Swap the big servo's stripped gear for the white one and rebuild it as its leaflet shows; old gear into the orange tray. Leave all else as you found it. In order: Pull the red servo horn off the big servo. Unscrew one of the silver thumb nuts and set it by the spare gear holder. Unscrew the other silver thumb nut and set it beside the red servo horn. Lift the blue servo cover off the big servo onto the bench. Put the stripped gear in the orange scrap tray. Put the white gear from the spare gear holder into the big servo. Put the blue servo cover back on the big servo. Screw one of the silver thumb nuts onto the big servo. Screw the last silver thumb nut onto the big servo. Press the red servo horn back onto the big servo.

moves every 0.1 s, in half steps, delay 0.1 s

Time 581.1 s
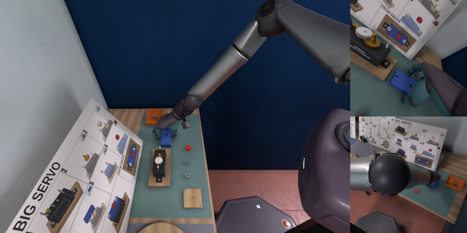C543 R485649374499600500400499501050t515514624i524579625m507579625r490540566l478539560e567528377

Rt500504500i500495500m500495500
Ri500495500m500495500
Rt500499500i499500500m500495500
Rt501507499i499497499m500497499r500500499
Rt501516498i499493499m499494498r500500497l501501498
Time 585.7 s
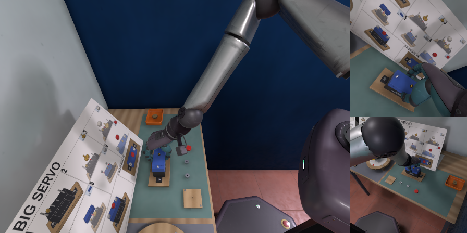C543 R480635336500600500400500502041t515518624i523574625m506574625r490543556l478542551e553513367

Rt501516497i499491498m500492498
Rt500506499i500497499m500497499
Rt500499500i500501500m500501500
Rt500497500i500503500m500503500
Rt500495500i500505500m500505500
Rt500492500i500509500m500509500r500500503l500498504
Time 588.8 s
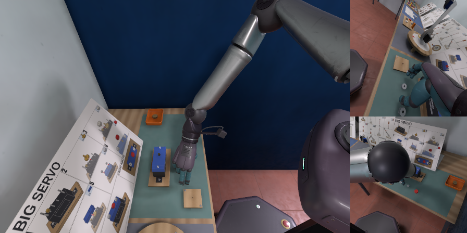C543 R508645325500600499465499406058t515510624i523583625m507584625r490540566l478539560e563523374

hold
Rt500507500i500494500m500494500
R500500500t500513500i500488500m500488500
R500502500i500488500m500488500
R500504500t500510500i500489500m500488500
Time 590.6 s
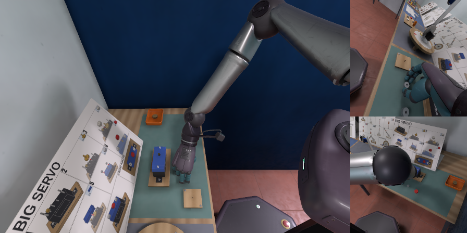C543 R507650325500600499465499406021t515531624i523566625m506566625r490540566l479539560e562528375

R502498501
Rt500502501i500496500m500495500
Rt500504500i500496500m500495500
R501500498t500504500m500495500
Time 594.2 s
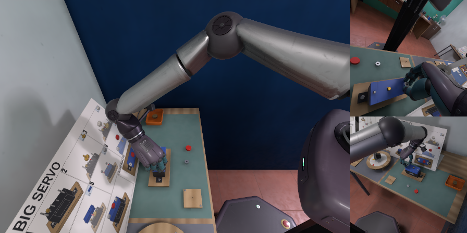C543 R479630326501600499577499436008t516535624i524559625m505558625r490542556l478542551e528530349

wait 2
R503502499500520500500
R503502499500544500500
R504502502500584500500
R504502502499616502500
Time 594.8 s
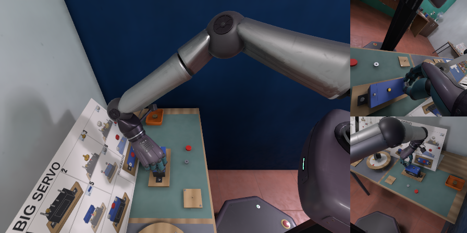C543 R479630325501600499570499429008t515535625i524559625m505558625r490543556l478542551e529530351

R506500502499640502500
R504500500499650502500t503518493i497490497
R504500500498654499500
R503500497498656499500
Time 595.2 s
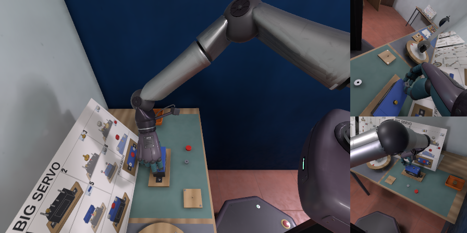C543 R480630326500600500506500400007t513536624i524559625m505557625r490543556l478542551e543524362

R503498499497656501500t504519493m500492497
R503498499499654502500
R503498499499654502500
R503500497500654500500t505521493m500494497e462454456
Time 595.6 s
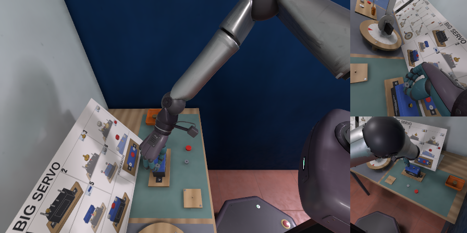C543 R480630326500600499425499434008t513534624i523558625m505556625r490543556l478542551e553513366

R501500498500654500500
R503500499502654501500
R501500498503652499500e414510432
R501500498503652499500
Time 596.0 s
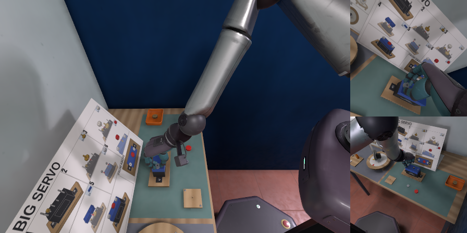C543 R480630326499600499401499517008t513534625i523557625m505556625r490543556l478542551e545506358

R501500498503652499500t507521492i498493497e418542437
R501498498503654499500
R501498498501654498500
R499498497501654498500e446570459
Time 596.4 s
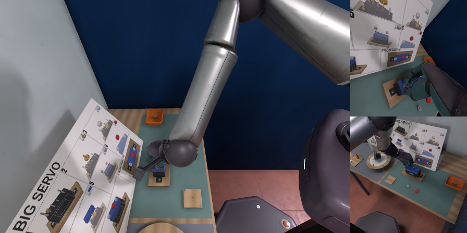C543 R480630325499600500451500587008t514534624i523558625m505556625r490543556l478542551e532512348

R498500499501654498500
R498500499501652498500
R500498500500652500500
R499498502500652500500
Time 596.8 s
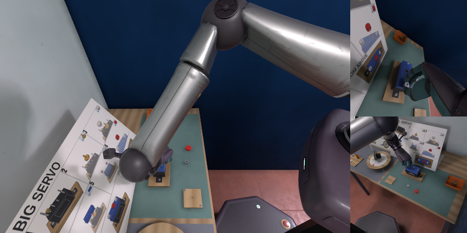C543 R480630325500600501537499593008t514535624i523559625m505557625r490543556l478542551e524523342

R499498502500654500500t505520493i499490496
R498500504500654500500
R500500504500654500500
R500498504499654502500
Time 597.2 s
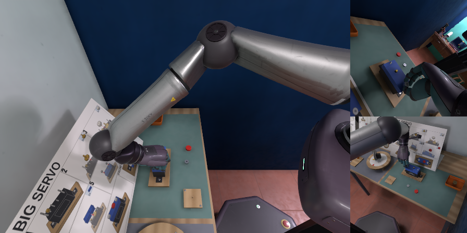C543 R480630325501600501596499529008t515535624i524560625m505557625r490543556l478542551e523534343

R502498505497654501500
R503498503497650501500
R503498503498624499500
R503498503498592499500
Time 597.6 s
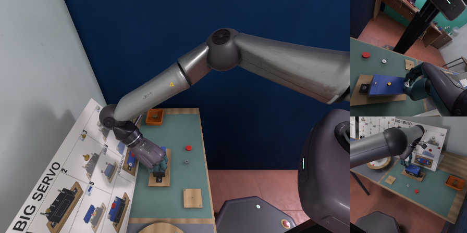C543 R479630325500600500583500445008t515535624i524560625m505557625r490543556l478542551e531539353

R504498502500554500500
R504498502499526502500
hold
hold
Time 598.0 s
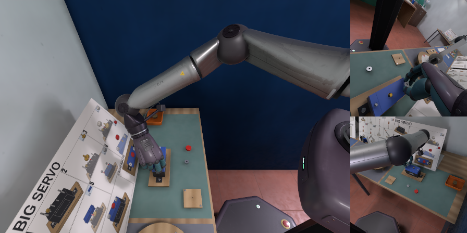C543 R480630326501600500554499416008t515535624i524560625m505557625r490543556l478542551e538539361

hold
Rt502510497i499494498m500496498
Rt501500500i500499500m500499500
Rt500498500i500502500m500502500
Rt500496500i500505500m500505500
Rt500495500i500507500m500508500r500499502l500499501
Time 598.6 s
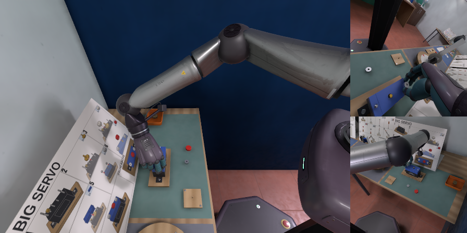C543 R480630325500600499554499416012t515532625i524561625m505558625r490543556l478542551e539539361

Rt501495499m501509500r500498504l501497503
Rt500497500i500501500m501505500r500499503l500499504
Rr500499506l500499503
Ri500499500m500499500l500501504
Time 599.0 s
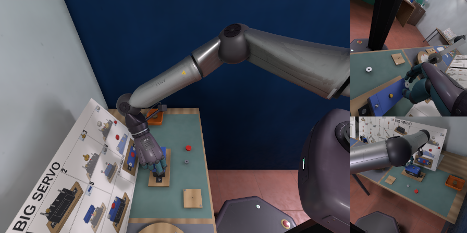C543 R480630326500600499553499415024t515527624i524566625m506567625r490541560l478540554e539539361

Rr500499505l501499505
R503496499500490500500r500500502
R503490499500472500500r500500502
R503484499500438500500r500500501
